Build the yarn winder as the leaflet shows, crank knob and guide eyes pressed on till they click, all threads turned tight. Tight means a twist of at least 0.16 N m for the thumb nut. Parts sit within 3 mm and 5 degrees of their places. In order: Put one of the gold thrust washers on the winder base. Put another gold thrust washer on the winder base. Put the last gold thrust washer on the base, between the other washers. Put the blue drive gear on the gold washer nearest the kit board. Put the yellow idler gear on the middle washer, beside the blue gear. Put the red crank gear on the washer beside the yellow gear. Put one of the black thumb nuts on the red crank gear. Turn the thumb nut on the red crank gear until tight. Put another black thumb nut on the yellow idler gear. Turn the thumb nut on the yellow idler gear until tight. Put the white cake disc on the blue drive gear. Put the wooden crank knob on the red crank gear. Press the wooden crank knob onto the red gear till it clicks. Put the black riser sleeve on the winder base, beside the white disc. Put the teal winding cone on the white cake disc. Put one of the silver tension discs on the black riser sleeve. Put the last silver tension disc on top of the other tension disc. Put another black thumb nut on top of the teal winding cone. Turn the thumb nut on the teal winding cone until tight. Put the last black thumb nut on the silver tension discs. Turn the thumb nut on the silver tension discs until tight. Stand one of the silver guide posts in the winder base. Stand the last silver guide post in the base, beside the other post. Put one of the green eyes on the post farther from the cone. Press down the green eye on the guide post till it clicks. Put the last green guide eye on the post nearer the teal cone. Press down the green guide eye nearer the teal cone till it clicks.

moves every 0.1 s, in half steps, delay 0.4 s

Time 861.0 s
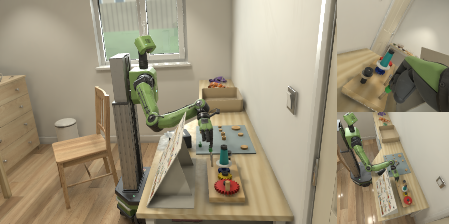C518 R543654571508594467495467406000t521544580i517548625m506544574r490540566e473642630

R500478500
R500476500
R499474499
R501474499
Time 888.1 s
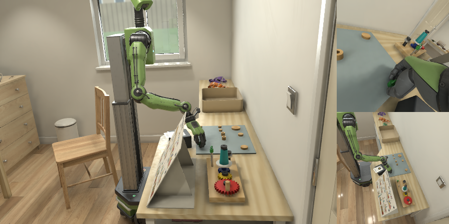C518 R534676622506600503543500410020t515529624i524563626m506565625r490540566e450607657

Rt500499500i500499500m500495500
Rt500506498i499496498m500498498
Rt501514496i499494498m500496497r500500497
R500498500t501517495i499494498m500495497
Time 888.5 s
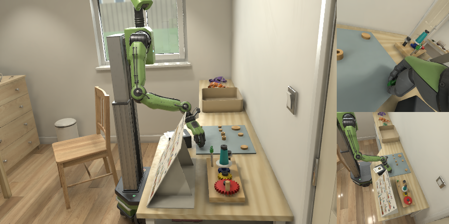C518 R534676622506600503543500410012t515532625i524558626m506560626r490540566e449607657

R500494500500502500500t502515495r500500497
R500486500500504500500t502515495i498491497m499492497r500500497
R500476500500508500500
R500472500500510500500r500500497
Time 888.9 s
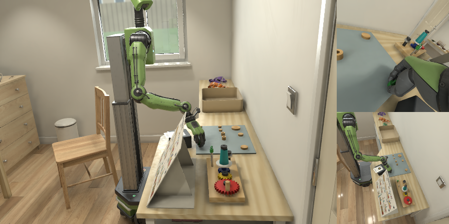C518 R534676622506600503543500410009t515534624i524557626m507559625r490540564e449607657

R500480500500508500500t502515495r500500497
Rt502516495
Ri498491496m500492496r500501498
Rr500501498
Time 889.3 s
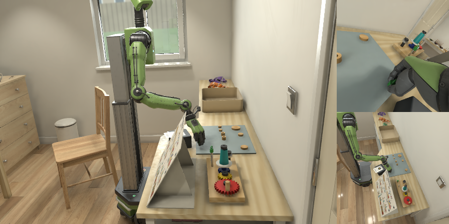C518 R534672621506600503539500408008t515534624i524557626m506558625r490540560e449606656

R501496499499498499500
R497480486493488493500
R491460472486478489500r500502499
R485448467481472488500
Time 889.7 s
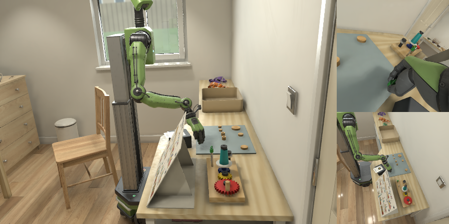C518 R533671621506600502537500407008t515534624i524556625m506558625r490541558e449606656

R488444466481470488500
R491444469483468489500
R493444472484466491500
R496446475484466493500
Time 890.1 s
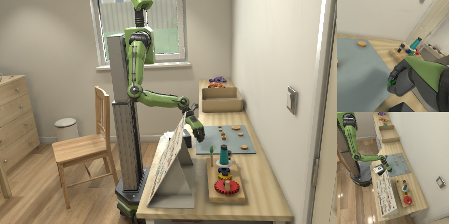C518 R533665617511599496546492412008t515534624i524556625m506558625r490542556e445604652

R498448476486466495500
R499450480489464498500
R504452484491462497500t503517494
R508454486494462500500
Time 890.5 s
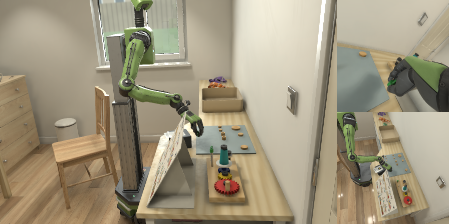C518 R531654611520597488564477427008t515534624i524556625m506558625r490543556e435591641

R511458486496462502500
R514460488497462503500
R514462491500462506500
R513464493503464506500
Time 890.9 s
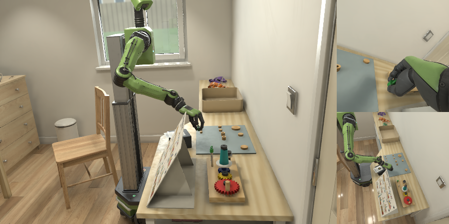C518 R532644607526596487580471447008t515534624i524556625m506558625r490543556e433574629

R513466493504464507500
R510466495506464508500
R508466500507462510500
R509466508507464513500
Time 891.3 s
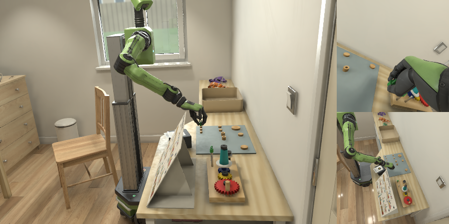C518 R534636605526596492592473471008t515534624i524557625m506558625r490543556e439556621

R509466517508464515500
R511470529503466520500
R514474538501468520500
R517482543498472520500
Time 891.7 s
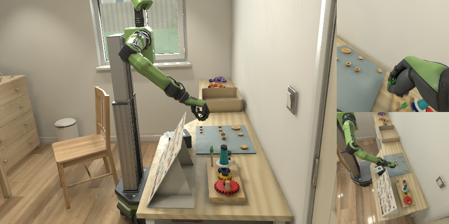C518 R536628605519598504598481498008t515534624i524557625m506558625r490543556e450539618

R517486541496476519500
R512492528498484514500
hold
hold
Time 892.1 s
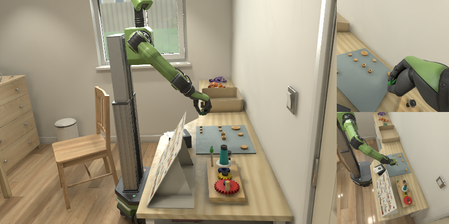C518 R538623611506599508598492518008t515534624i524557625m506558625r490543556e460530619

hold
hold
hold
B500500505
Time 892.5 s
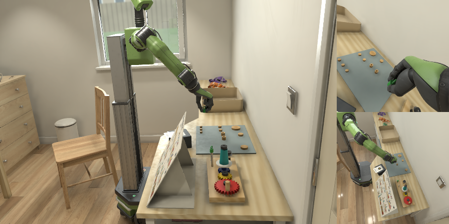C518 R540622615497600507596501527008t515534624i524557625m506558625r490543556e470524621

R500500500 B499500514
B498500526
R501500501 B498500536
B498500546
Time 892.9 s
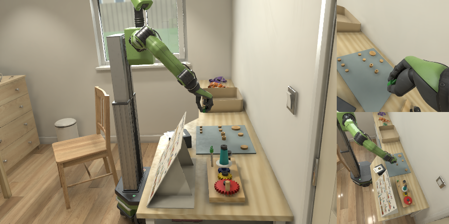C518 R540622615498600507596500527008t515534624i524557625m506558625r490543556e470524621

R504500504 B497500555
B496500563
B496500569
R500498503 B496500575
